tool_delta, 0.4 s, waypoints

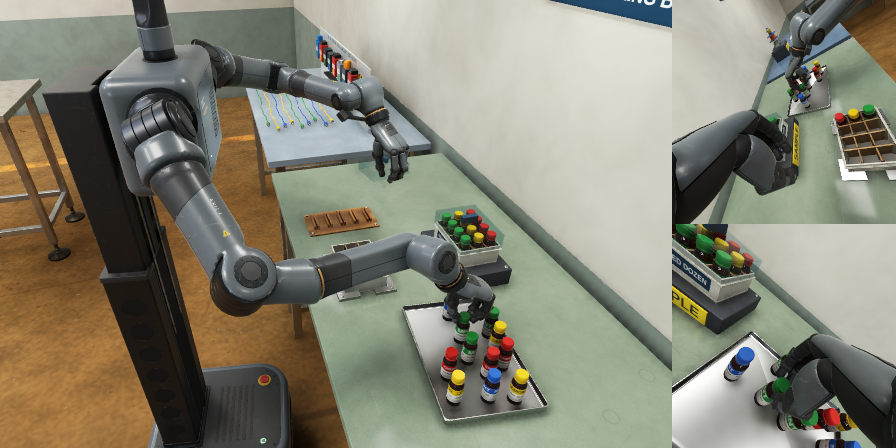R 274 715 712, 0 100 1, 97 -1 25, 21, tips 17 27 123, 25 65 124, 6 63 125, -13 40 66. L 132 564 1082, 0 100 -1, -66 1 75, 21, tips 17 -29 123, 25 -66 124, 6 -65 125, -13 -40 66. Base. Camera 797, 0 56 83, 100 1 0

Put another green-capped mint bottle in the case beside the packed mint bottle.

R500500502500500500482t501509499i500496500m500494499r500500499 L500500500500500500501t500500500i500500500m500500500r500500499
